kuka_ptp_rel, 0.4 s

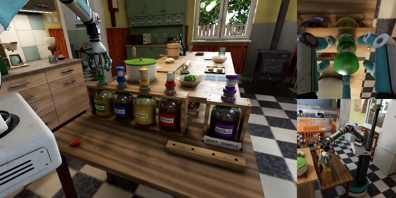R joints -41 47 64 0 69 -15, 571 447 293, 0 0 -100, 56 83 0, 78, tips 0 -47 147, 45 -15 147, 27 38 146, -28 38 146, -44 -15 146. Torso joints 693. Base. Camera 117 -390 491, 65 65 -40, 69 -72 -3

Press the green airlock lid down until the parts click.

PTP_REL {A1 0.04, A2 3.86, A3 2.26, A4 -0.01, A5 -6.14, A6 -0.02}
GRIP(78.7)
